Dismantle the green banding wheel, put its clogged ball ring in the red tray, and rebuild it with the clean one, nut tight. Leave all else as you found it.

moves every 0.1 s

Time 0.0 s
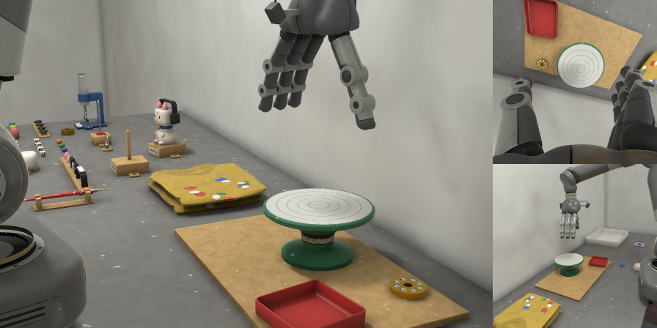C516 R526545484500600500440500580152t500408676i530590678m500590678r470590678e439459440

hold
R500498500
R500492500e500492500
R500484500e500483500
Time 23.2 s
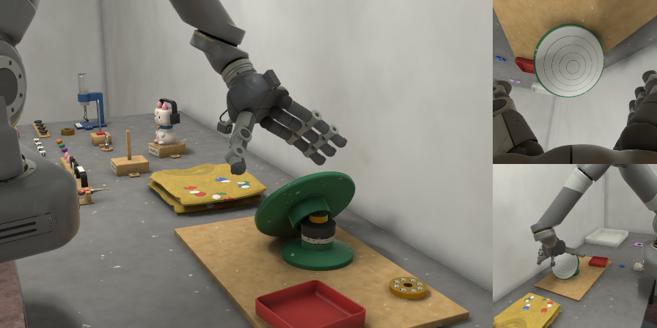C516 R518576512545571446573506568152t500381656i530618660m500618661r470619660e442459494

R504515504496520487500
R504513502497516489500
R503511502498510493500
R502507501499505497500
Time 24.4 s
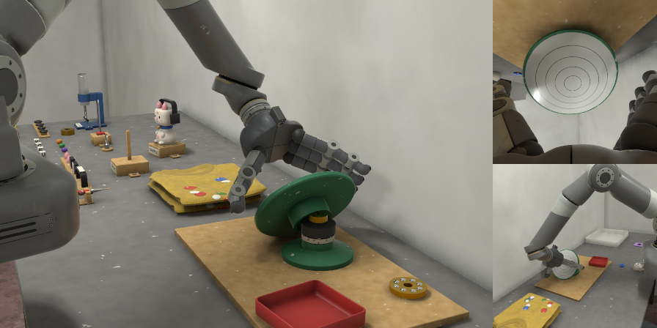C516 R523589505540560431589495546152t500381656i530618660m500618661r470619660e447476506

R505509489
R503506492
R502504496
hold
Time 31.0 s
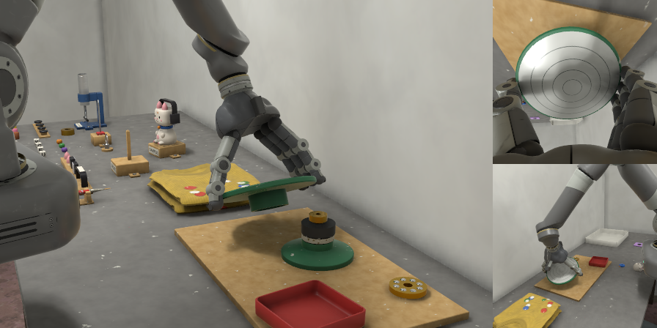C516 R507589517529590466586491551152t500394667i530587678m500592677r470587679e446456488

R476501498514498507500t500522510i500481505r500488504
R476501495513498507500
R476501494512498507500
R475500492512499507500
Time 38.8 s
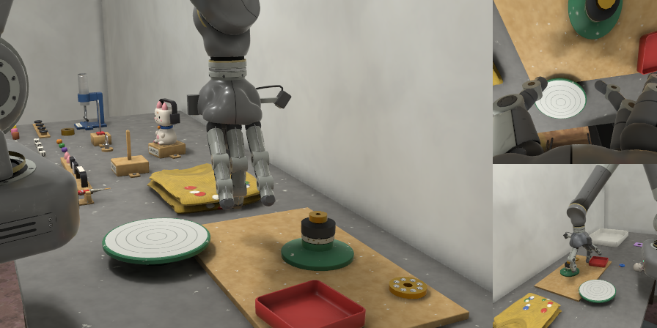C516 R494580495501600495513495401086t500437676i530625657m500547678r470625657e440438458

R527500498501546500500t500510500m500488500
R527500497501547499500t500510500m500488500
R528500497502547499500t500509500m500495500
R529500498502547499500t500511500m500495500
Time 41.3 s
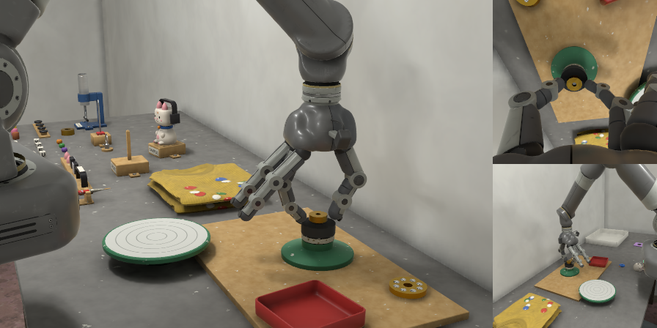C516 R527589492499600500402499480036t500469676i530624657m500528678r470625657e454455483

Rt500503499m500496499
Rt500511497i500496504m500484495r500496504
Rt500519493i500493506m500473488r500493506
Rt500526489i500493506m500464482r500493506
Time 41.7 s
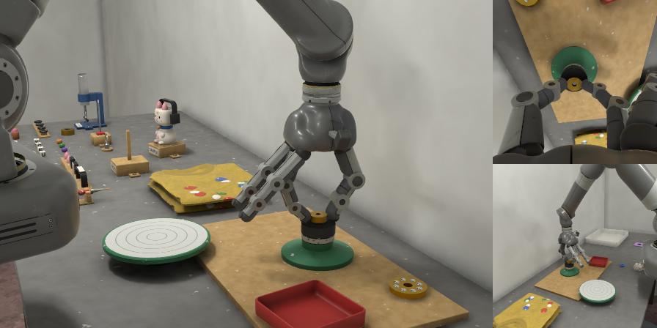C516 R527589492499600500402499480024t500474676i530622660m500521677r470622660e454455483

Ri500492506m500466483r500492506
R500502500t500526489i500492506m500465482r500492506
R500503499500496500500t500525490i500492506r500492506
R500503499500476500500i500492505r500492505
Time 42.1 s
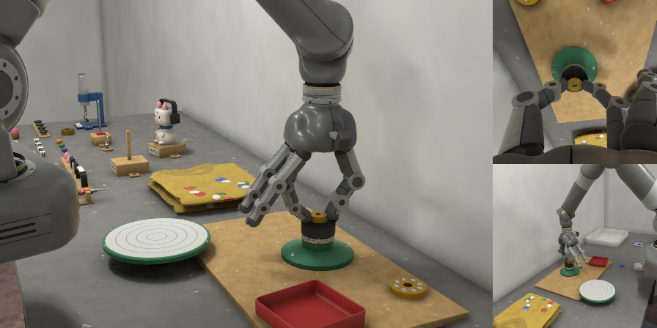C516 R528589492499600500402499478023t500475675i530612667m500521677r470612667e454455483

R500503499500454500500i500492505r500492505
R500503499500444500500i500493504m500464483r500493504
R500502499500442500500i500492504r500492504
R500502499500442500500
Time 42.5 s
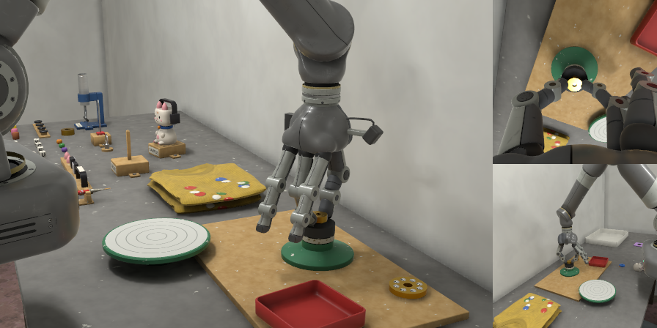C516 R528590492500600500445500416022t500475675i530603673m500521677r470603672e458453475

R501501499500443500500i500494503r500494503
R501501499500443500500i500494503r500494503
R501500500500443500500
R501500500500443500500e512496480
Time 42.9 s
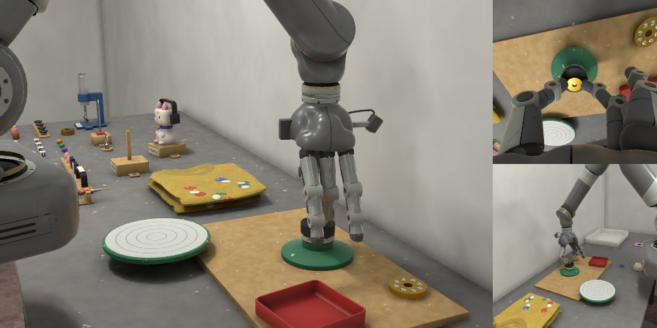C516 R528589492500600499518499402022t500475675i530597676m500521677r470597676e462451468

R501500500500443500500
R501500500501443500500
R501500500500444501500
R501500501500444501500
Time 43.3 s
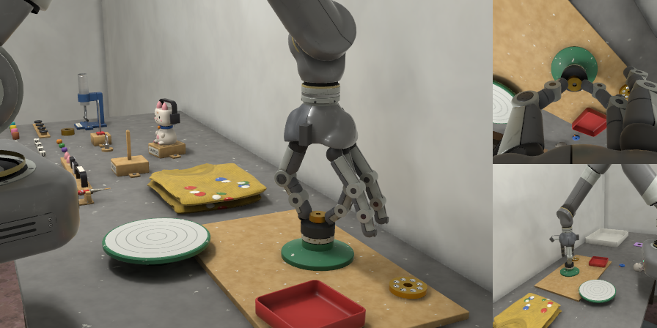C516 R528589492501600499592499461022t500475675i530595676m500521677r470595676e467450460

R501501501500444500500
R500500501501444500500
R500500501500444500500
R500501501500444500500
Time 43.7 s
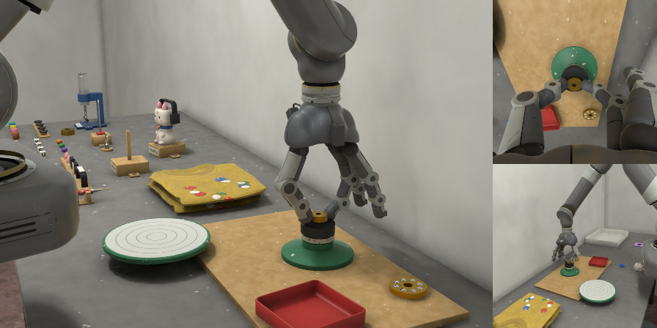C516 R528589492501600500589499545022t500475675i530595676m500521677r470595676e470450453

R500500501500444501500
R500500501500445501500
R499501501500446500500
R499500501500446500500
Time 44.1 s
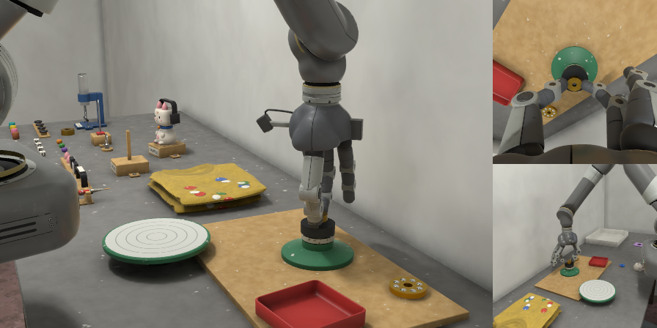C516 R528589492500600500535500594022t500475675i530595676m500521677r470595676e474451446

R499500500500446500500
R499501500500447500500
R499501500500447500500e512507483
R499500500500447501500
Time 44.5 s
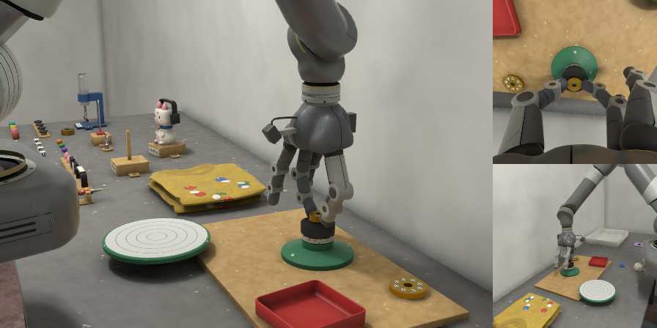C516 R528589492500600501454500589022t500475675i530595676m500521677r470595676e478453439

R499500500500447501500
R499501500500447500500
R499500500500446500500
R499501499500446500500
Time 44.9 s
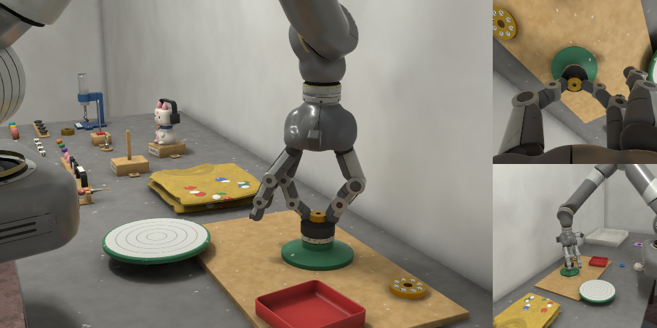C516 R528589492499600500401499516022t500475675i530595676m500521677r470595676e483456433

R499501499500447500500e512511481
R500500499500457500500e515515477
R500500499500479500500
hold
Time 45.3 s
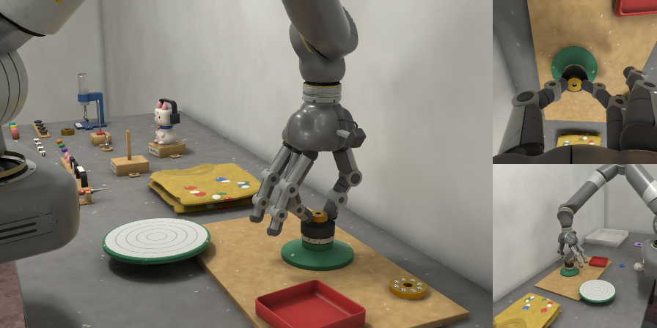C516 R528589492499600500410499457022t500475675i530595676m500521677r470595676e487460425

hold
R500500500t500520492m500471487
Rt500508497m500488496
R500499500500500500500t500499500m500501500
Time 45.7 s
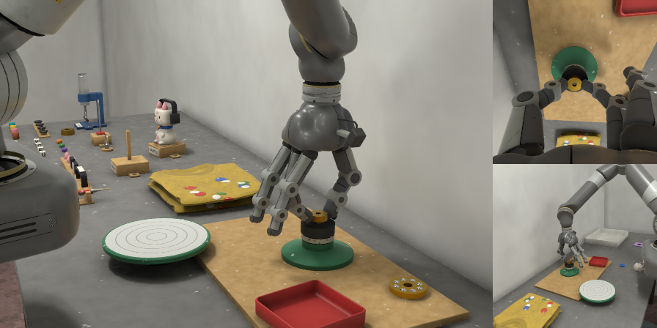C516 R528589492499600500410499457023t500475675i530595676m500521677r470595676e487460425

R500499500500503500500t500498500m500502500
R500500500500522500500t500497500m500503500
R499501500500542500500t500496500m500503500e489489517
R500500501500551500500
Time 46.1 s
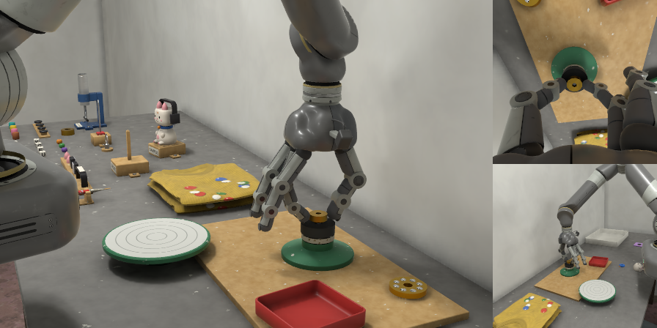C516 R528589492499600500401499489030t500471675i530595676m500525677r470595676e485458429

R500499501500553500500
R500500500500553500500i500512493m500503500r500512494
R500500500500553500500i500518490r500518490
R500500500500553500500i500520488r500519489
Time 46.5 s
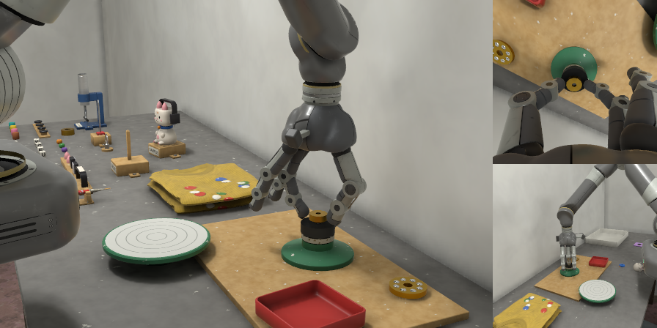C516 R527589493499600501424499565035t500469675i530604672m500528678r470605672e481454436

R501499500499554500500t500499500i500518488r500515490
R501500500499553500500i500513490m500501500r500511491
R500500500500553500500r500507494
R500500500500554500500i500503497r500505496
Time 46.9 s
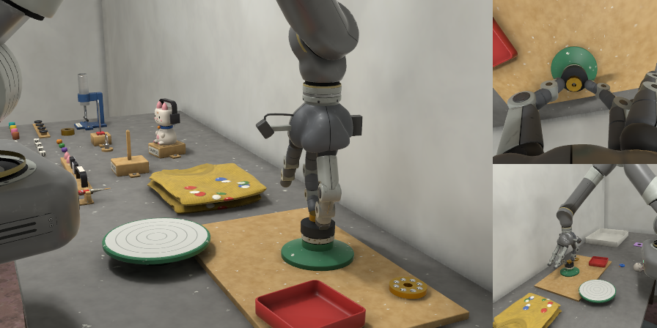C516 R528589493500600500487500599037t500469675i530622659m500529678r470618662e477452442

R500500500500553500500i500504497r500503497
R500500500500553500500r500505496
R500499499500555500500i500503497r500504497
R500499499500556500500
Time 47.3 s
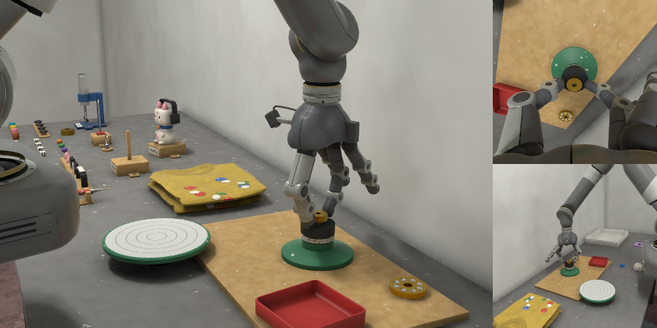C516 R528589492500600501573500569037t500469675i530624657m500529678r470624658e472450449

R500500500500556500500e492498513
R500500500500556500500
R500500499499556500500r500501499
R500500500499556500500
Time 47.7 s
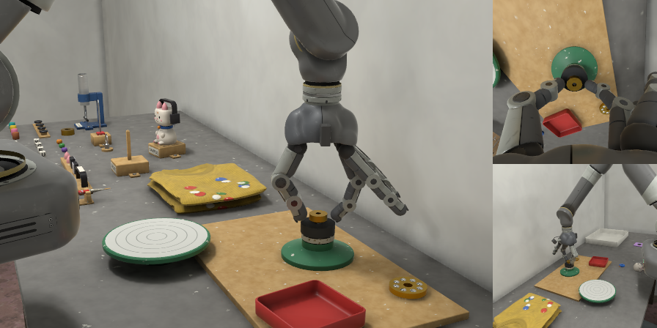C516 R528589492500600500599500488037t500469675i530625657m500529678r470623658e469450456

R500500500500555499500
R500500499500555499500
R499500499500556500500r500502498
R499500501500556500500
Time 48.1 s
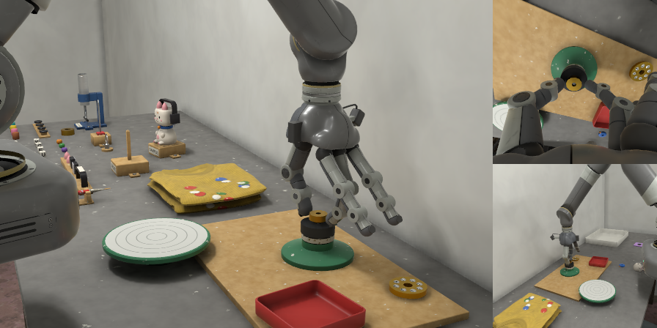C516 R528589492500600500555500417037t500469675i530625657m500529678r470623658e465450463

R500500501500556500500e492502514
R500500500500556500500
R500500499500556500500
R499500500499555500500
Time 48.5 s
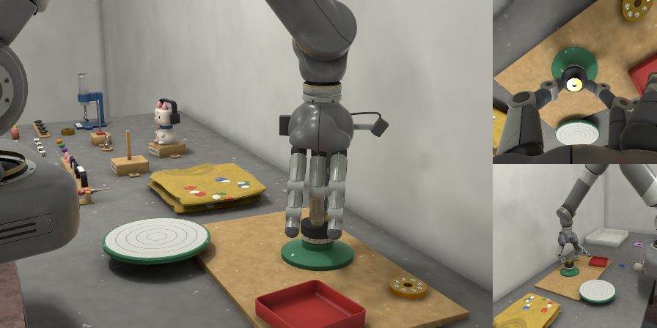C516 R528589492500600500471500404037t500469675i530625657m500529678r470623659e461451470

R499500500499555500500
R500500500500556500500
R499501500500556500500e491506516
R500500501500547500500
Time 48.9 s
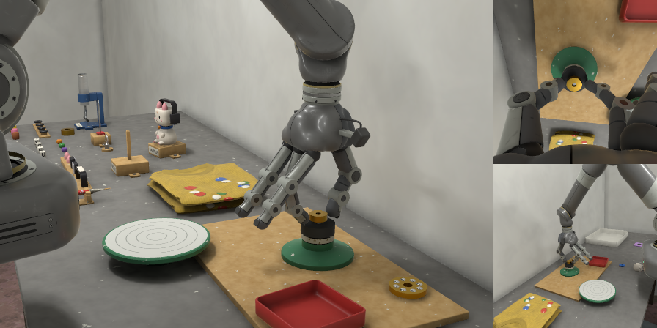C516 R528589492499600500408499460037t500469675i530625657m500529678r470623659e456453478

R500500500500524500500
R500500500499506500500
hold
hold
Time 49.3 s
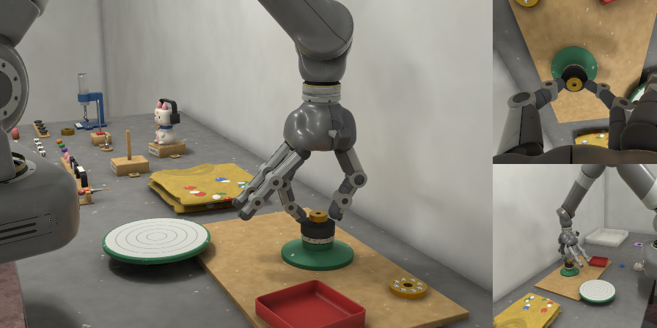C516 R527589492499600500402499481037t500469675i530625657m500529678r470623659e455454480

Rt500506500m500494500r500502498
Rt500502500m500499500
Rt500503500i500498502m500495499r500501499
Rt500504500i500501500m500496500r500503498
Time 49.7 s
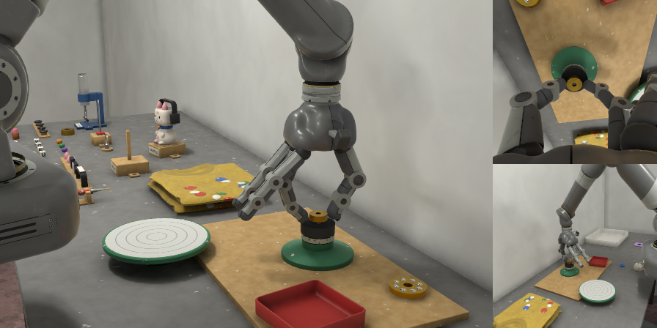C516 R527589492499600499402499480031t500471675i530624657m500526678r470622660e455454480

hold
Rt500501501m500497501
Ri500499500m500499500
Rt500504499i500498501m500494498r500498502
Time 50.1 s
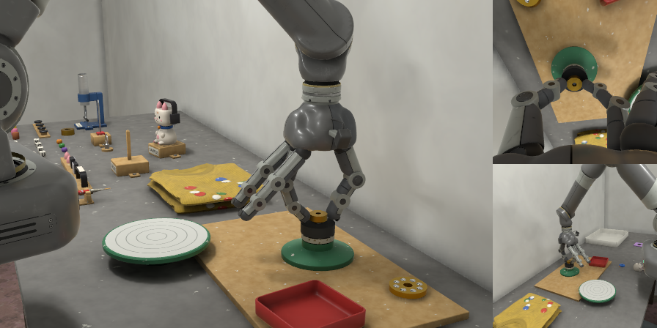C516 R528589492499600500402499480027t500473676i530624658m500523678r470624657e455454480

Rt500508497i500495504m500489496r500493506
Rt500510496i500494505m500487495
R500500499500491500500i500494505r500492506
R500500499500469500500t500510497i500495504m500487496r500492506
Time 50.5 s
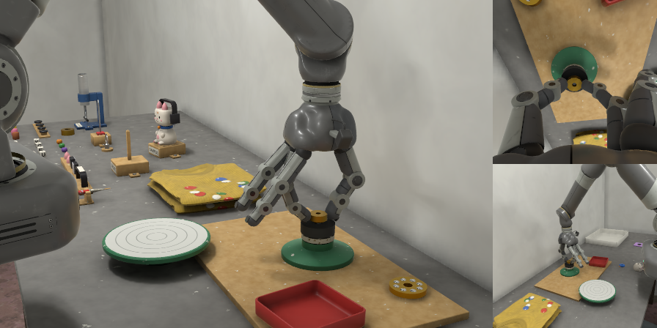C516 R528589492499600499403499475024t500474675i530614666m500522677r470617663e455454480

R500500499501451500500i500496503r500492506
R501499499501445500500i500496503r500492505
R501499499500444500500m500487496r500492505
R501500499500444500500r500492505
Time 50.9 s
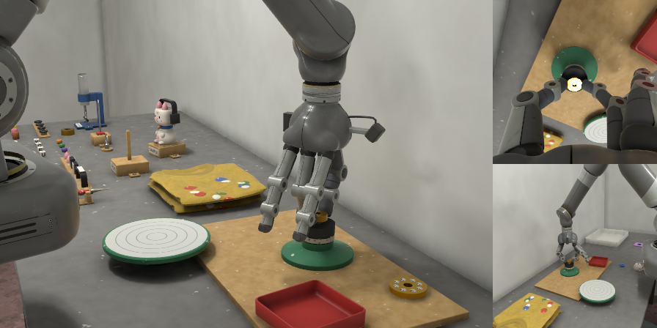C516 R528589492500600499451499413024t500474675i530609669m500522677r470607670e459451472

R501500499500444500500i500499501r500492505
R501499499500444500500r500492504
R501500500500444500500e511496480
R501500500500444500500
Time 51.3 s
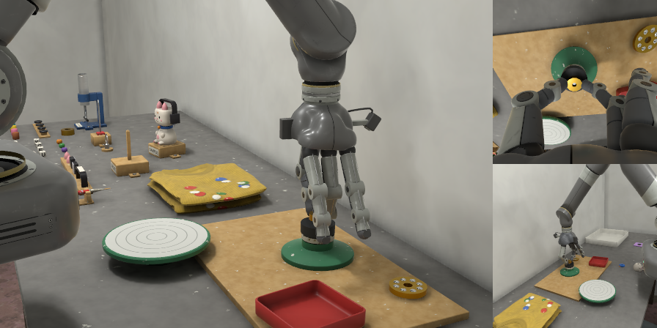C516 R528589492500600499535499407024t500474675i530607671m500522677r470598675e464450464

R501499500501444500500r500496501
R501500500500444500500
R501500500500444500500
R501500501500444501500
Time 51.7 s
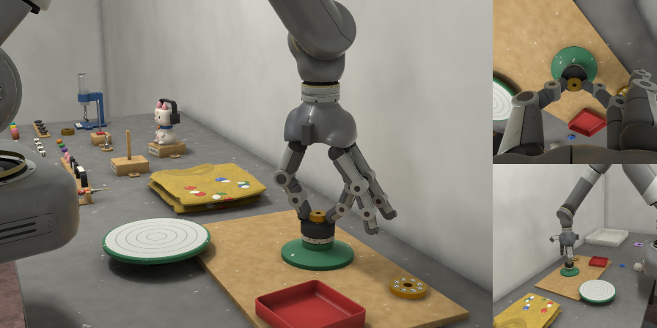C516 R528589492501600500594499467024t500474676i530606671m500522677r470594676e468449457

R500500501500444501500
R500500500500444500500
R500500500500444500500
R500500501500444501500
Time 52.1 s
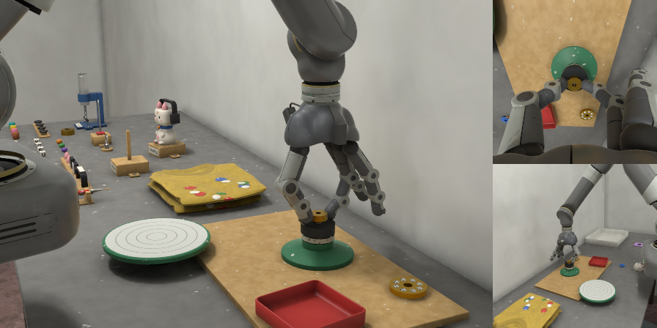C516 R528589492501600500586499551024t500474676i530606671m500522677r470594676e471450451

R500500501500444501500
R500500500500445500500
R499500500500447500500
R499500500500447500500
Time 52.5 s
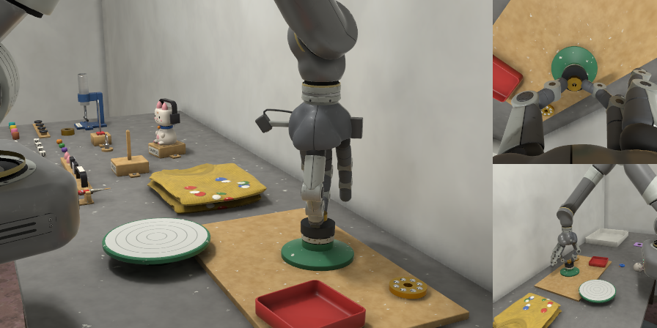C516 R528589492500600500519500598024t500474676i530606671m500522677r470594676e475451444

R499500500500446501500e511505482
R499500500500446501500
R500500500500447500500
R499500500500447500500
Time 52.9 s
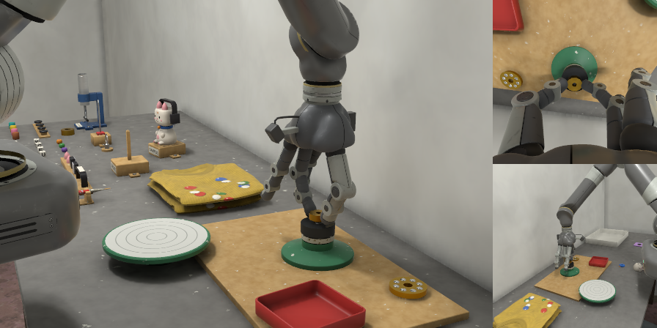C516 R528589492500600500440499580024t500475676i530606671m500522677r470594676e479453437

R499500499500446500500
R500500499500447500500
R500500499500447500500
R500500499500447500500e512511481
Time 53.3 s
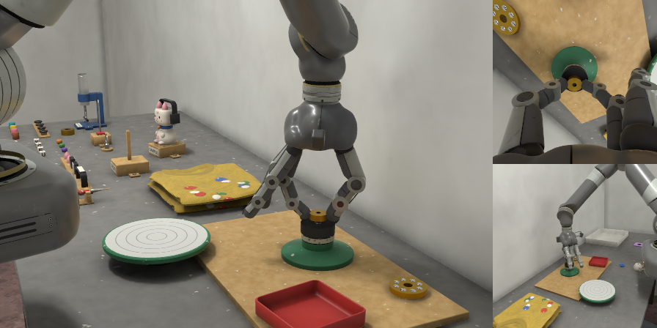C516 R528589492499600500400499510024t500475676i530606671m500522677r470594676e483456431

R499500499500449500500e520520469
R500500499500463500500e518520471
R500500499500484500500
R500500500
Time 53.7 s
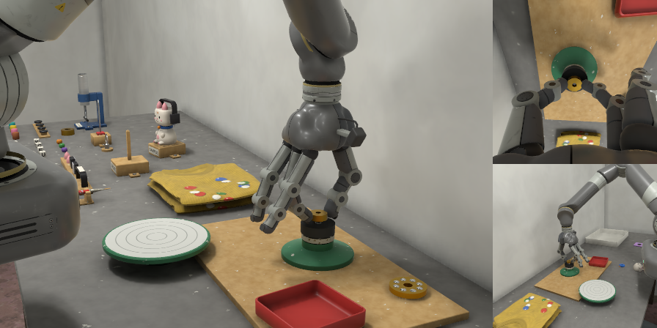C516 R528589492499600500410499457024t500474676i530606671m500522677r470594676e489463421

hold
Rt500509497
R500499500t500504499i500501500m500494498
Rt500499500m500500501
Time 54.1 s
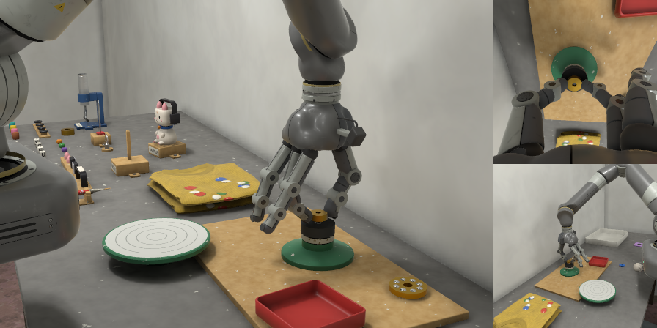C516 R528589492499600500410499457024t500474676i530607671m500522678r470594676e489463421

R500499499t500498500m500502500
Rt500497500i500500501m500503500
R500500500500514500500t500496500i500498502m500503499
R499501501500535500500t500496500i500502499m500504500r500504498e488485521
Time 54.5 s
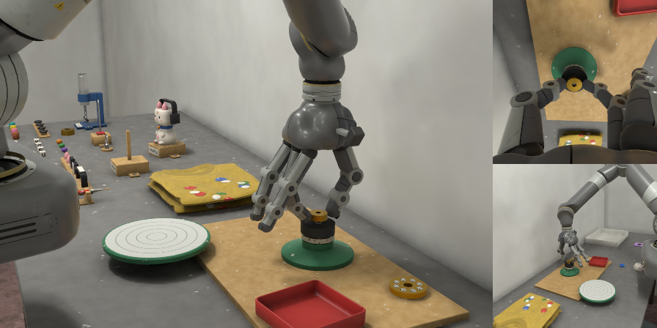C516 R528588492499600500406499465030t500471676i530607671m500525678r470594676e489462422

R500501501500547500500t500498500i500505497r500509496e483481528
R500499501500550500500t500499500i500510493m500503500r500519490
R500499500500552500500i500507495r500517490
R501500499500553500500i500512490r500515490
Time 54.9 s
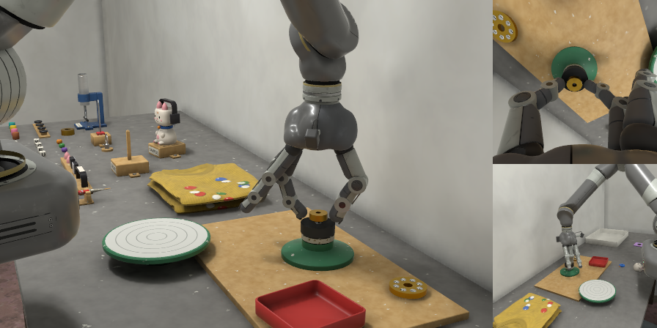C516 R528589492499600500408499540036t500469676i530613667m500528678r470610668e483456432

R500500501500553500500i500509492r500512491
R500500501500553500500i500509492r500509493
R500500500500553500500r500507495
R500500500500553500500r500504497
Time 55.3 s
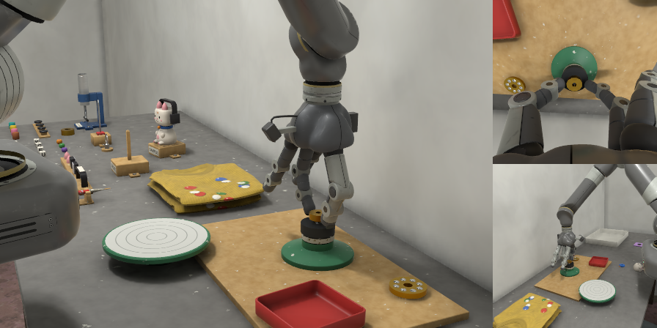C516 R528589492500600501467499594036t500469676i530619662m500529678r470623659e479453438

R500499500500553500500i500503497
R501499500500553500500i500503497
R500500500500553500500r500501499
R500500500500553500500i500503497
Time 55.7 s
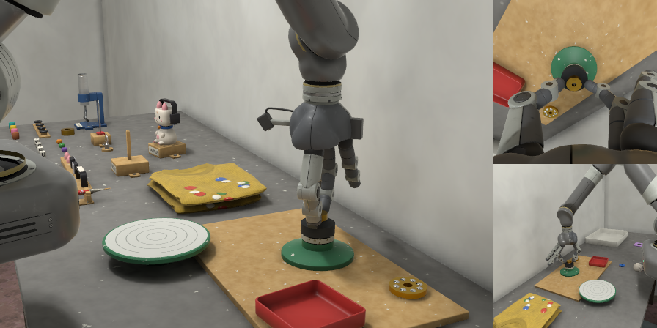C516 R528589492500600501547499588036t500469676i530618663m500529678r470623659e475451445

R500500499500553500500i500503497
R500500499500554500500e493498512
R500500500500555500500i500505496
R500500500500556500500
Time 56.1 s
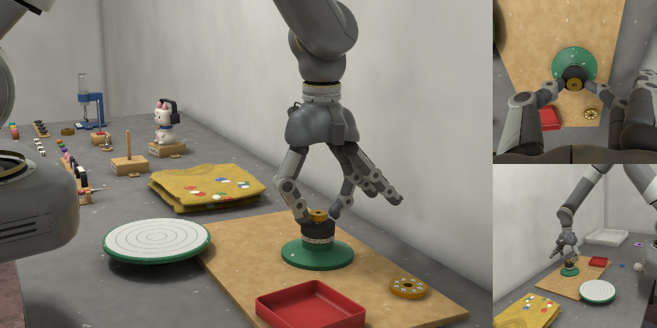C516 R528589492500600500594499534036t500469676i530616665m500529678r470623659e471450451

R500499500500556500500
R500499499500556500500i500505496
R500500499500556500500i500505496
R499500500500556500500
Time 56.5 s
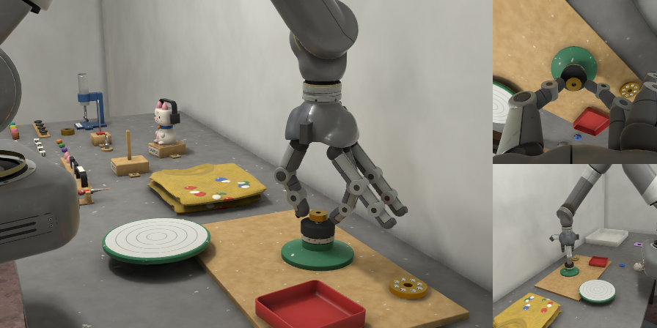C516 R528589492500600500580500440036t500469676i530623659m500529678r470623659e467449458

R499500500500555500500
R500500500499555500500
R500500500499556500500i500502498e493502514
R499500500500556500500
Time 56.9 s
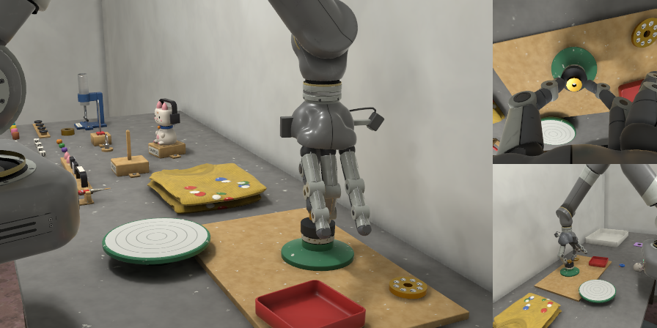C516 R528589492500600499507499400036t500469676i530623659m500529678r470623659e463450465

R499501499500556500500
R499501500500556500500i500503497
R500500501500556500500
R500499500499556500500
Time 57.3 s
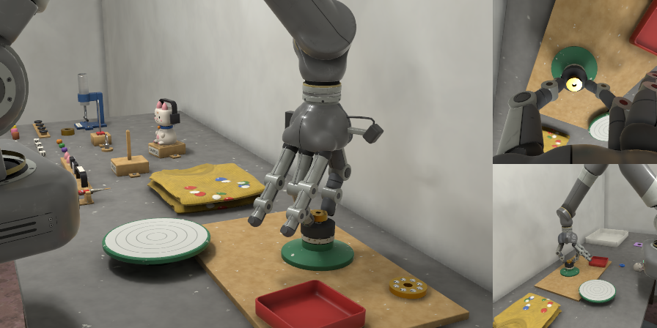C516 R528589492499600500428500431036t500469676i530623659m500529678r470623659e459451472

R500500500499555500500
R500501501500538500500
R500500500500515500500
hold
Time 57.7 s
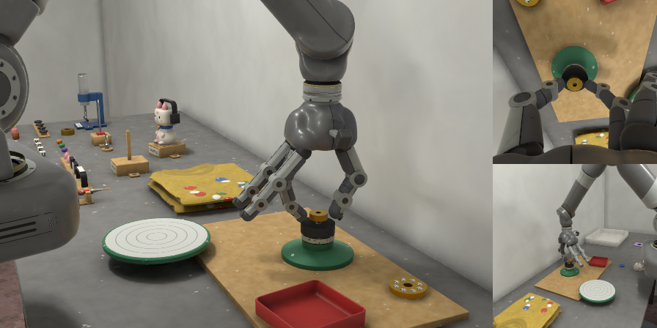C516 R528589492499600500402499480036t500469676i530623659m500529678r470623659e456453478

hold
Rt500502500i500502498m500499500
Rt500510500m500491500
Rt500502500m500498500r500502498
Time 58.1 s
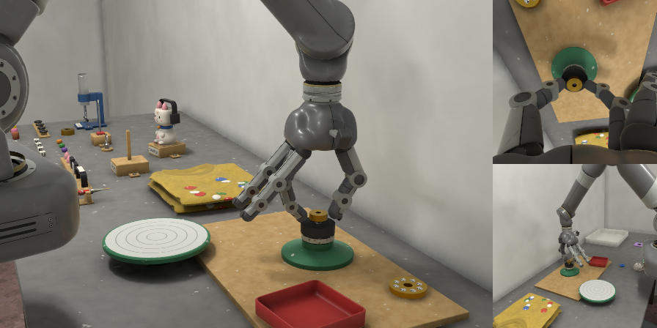C516 R528589492499600500402499480032t500471676i530622660m500527678r470623659e456453478

Rt500501500
Rt500502499m500499500
Rt500506498i500502498m500493498r500501499
Rt500510497i500498502m500487496r500497502
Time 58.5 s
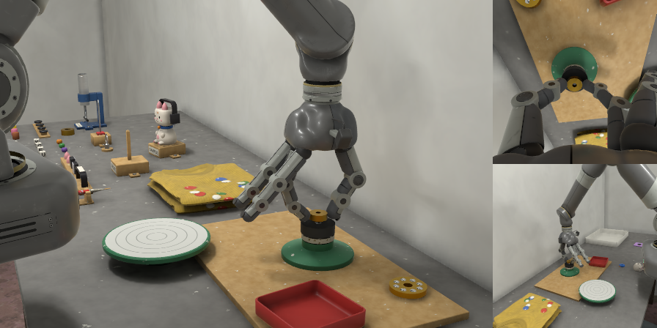C516 R528589492499600500402499480027t500473676i530621660m500524678r470622660e456453478

Rt500511497i500494505m500485496r500493505
Ri500492506m500487496r500492506
R499500500500483500500i500491506r500495504
R499500500500459500500i500493505r500498501e508494484
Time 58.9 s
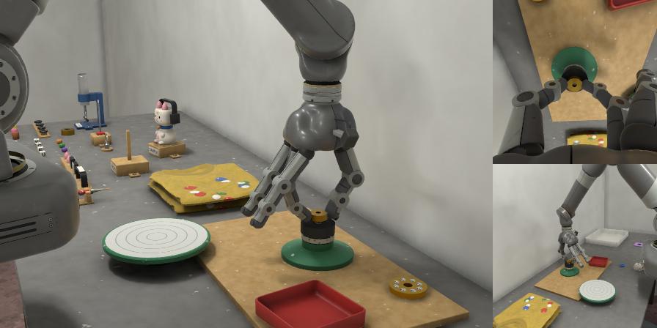C516 R528589492499600500408499462025t500474676i530611668m500522677r470609670e457453477

R499499500500447500500i500492505
R500499500500443500500i500492505r500499500
R499500500500443500500r500495503
R500500500501444500500i500494503r500493504
